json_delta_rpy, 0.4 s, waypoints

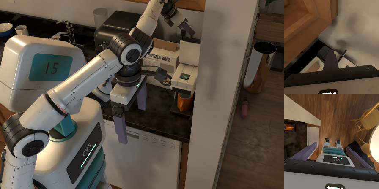R 299 60 470, 0 0 -100, 0 -100 0, 128. L 301 717 395, 46 46 -76, 70 -71 0, 0. Camera 565 -436 1109, -31 66 -69, 92 38 -5

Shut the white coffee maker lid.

{"right": {"position": {"x": 0.1, "y": -0.1, "z": -0.1}}, "left": {"position": {"x": 0.0, "y": -7.7, "z": -2.3}, "rotation": {"roll": 0.2, "pitch": 0.0, "yaw": 0.1}}}
